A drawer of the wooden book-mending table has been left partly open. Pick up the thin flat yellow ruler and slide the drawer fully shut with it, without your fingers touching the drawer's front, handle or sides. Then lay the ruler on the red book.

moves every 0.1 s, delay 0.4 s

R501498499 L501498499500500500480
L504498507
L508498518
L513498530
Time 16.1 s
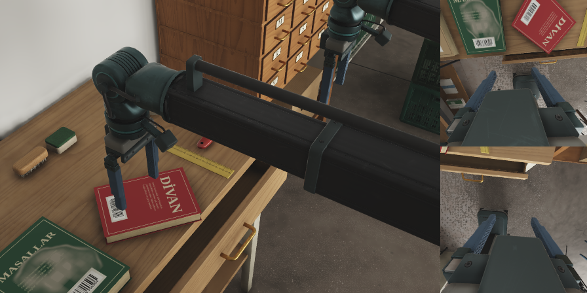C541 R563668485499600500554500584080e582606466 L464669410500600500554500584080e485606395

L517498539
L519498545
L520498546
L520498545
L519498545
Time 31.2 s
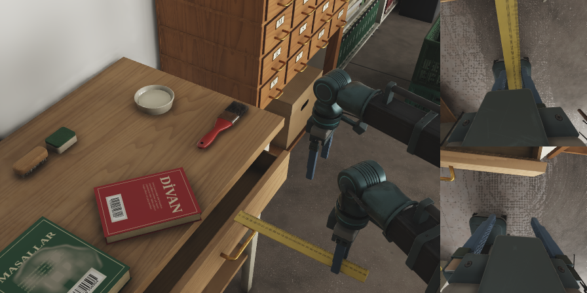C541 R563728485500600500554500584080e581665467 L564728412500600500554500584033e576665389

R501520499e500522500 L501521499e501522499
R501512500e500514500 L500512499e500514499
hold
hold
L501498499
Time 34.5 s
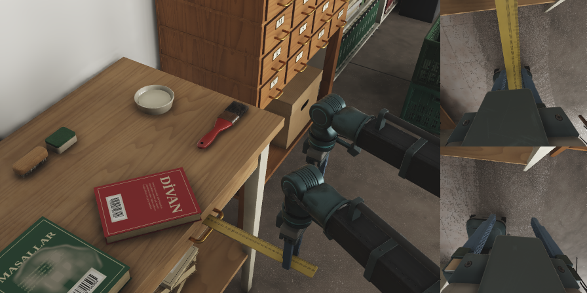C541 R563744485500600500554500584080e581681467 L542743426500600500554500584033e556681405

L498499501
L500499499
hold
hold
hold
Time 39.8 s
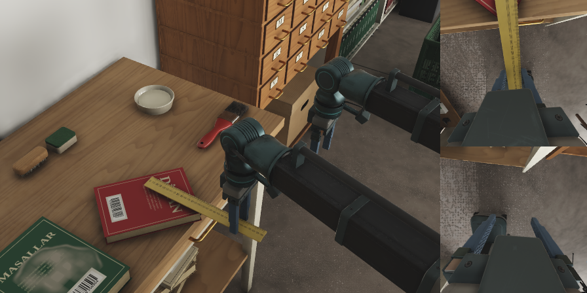C541 R563719485499600500554500584080e581656467 L509719432500600500554500584033e525656413

L472498508
L481498505
L491498502
L497498500
hold
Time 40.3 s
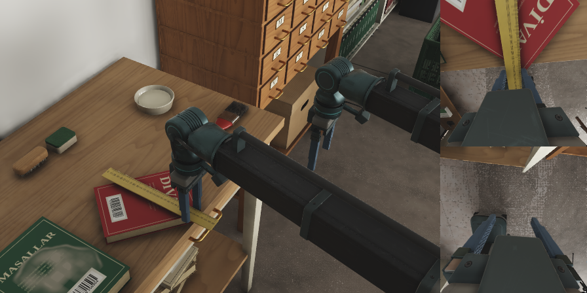C541 R563719485500600500554500584080e581656467 L484719440500600500554500584033e502656422

hold
hold
hold
hold
R501499499 L501499500
R501500499 L501500500
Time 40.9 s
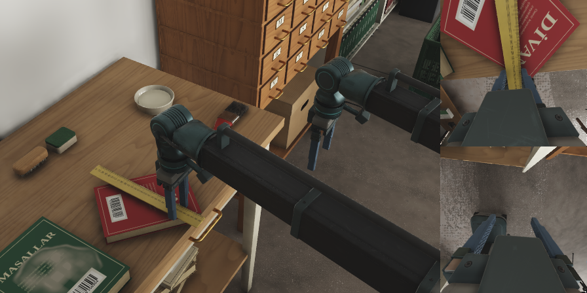C541 R563719485500600500554500584080e581656467 L478719441500600500554500584033e497656423

R501501499 L501501499
R500502499 L501502499
R500502499 L500502499
R500502499 L500502499
R501502499 L501502499
R501502499 L501501499
L501500500
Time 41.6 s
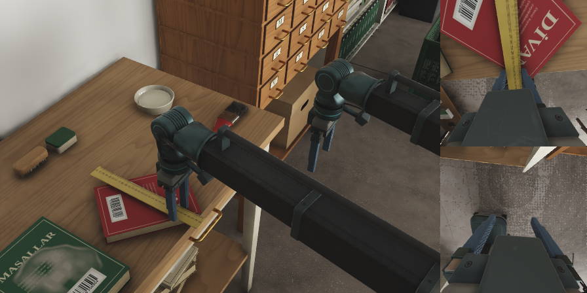C541 R563720485500600500554500584080e581657466 L478720441500600500554500584033e497657424

R500500500 L500499500
L500499499
hold
R500498499 L500498499
hold
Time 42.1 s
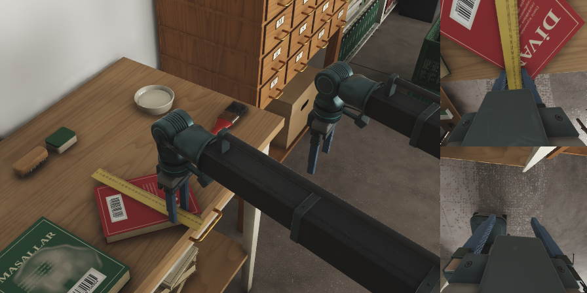C541 R563722484500600500554500584080e581659466 L478722441500600500554500584033e497659424

hold
L501498499
hold
L501498499500500500517
hold
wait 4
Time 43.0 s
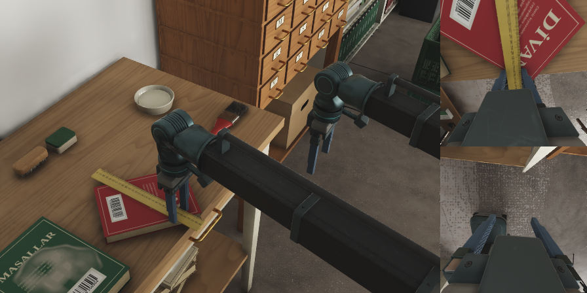C541 R563722485500600500554500584080e581659466 L478722441500600500554500584033e497659424

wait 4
L500498500
hold
hold
hold
R501496499 L501496499
R501491499e500493500 L501491499e500493500
R501483499e500485501 L501483499e500485500
R501475499e499480501 L501475499e499480500
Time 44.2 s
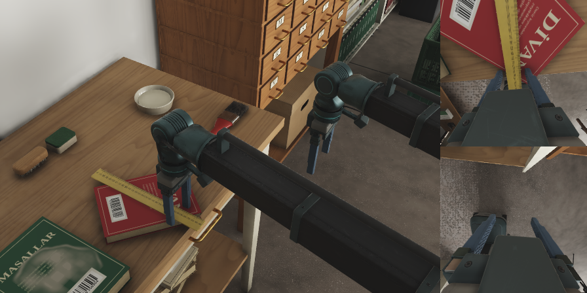C541 R563722485500600500554500584080e581659466 L478722442500600500554500584050e497659424

R500470499e499478501 L500469499e499478501
R500469500e499478501 L500469499e499478501
R500470500e499478501 L500470500e499478501
R501470499e500478500 L501469500e500478500
R501470499e500478500 L501470499e500478500
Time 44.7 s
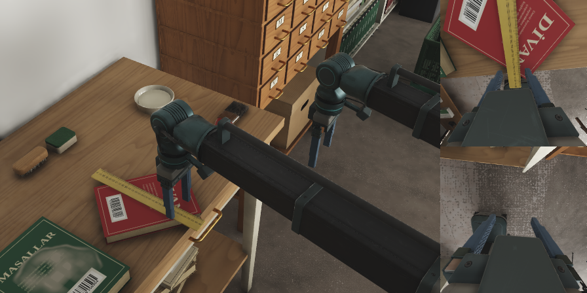C541 R563715484500600500554500584080e581653466 L478715441500600500554500584050e497653424

R501471499e499478500 L501471499e500478500
R500475499e499478500 L500475499e499478500
R500483499e499484500 L500483499e499484500
hold
hold
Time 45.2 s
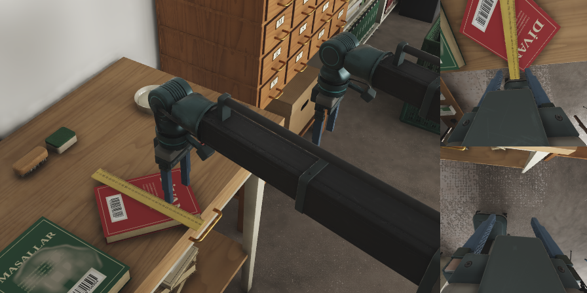C541 R563702485500600500554500584080e581640466 L478702442500600500554500584050e497640424

hold
R501498499 L501498499
hold
hold
hold
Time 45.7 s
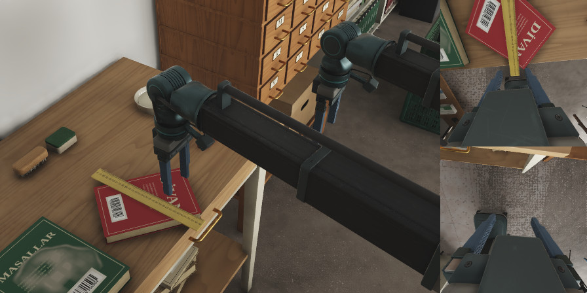C541 R563697485500600500554500584080e581634466 L478697442500600500554500584050e497634424

hold
hold
hold
hold
hold
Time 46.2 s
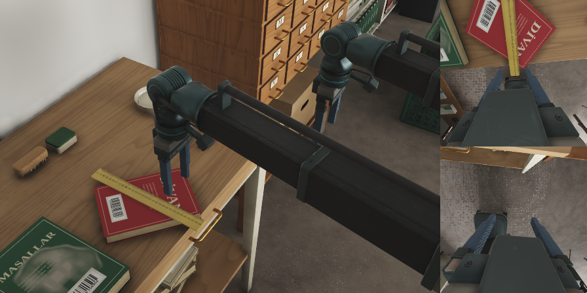C541 R563697485500600500554500584080e581634466 L478697442500600500554500584050e497634424

hold
hold
hold
hold
hold
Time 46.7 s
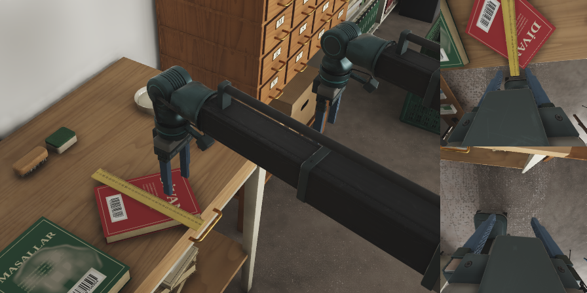C541 R563697485500600500554500584080e581634466 L478697442500600500554500584050e497634424

done
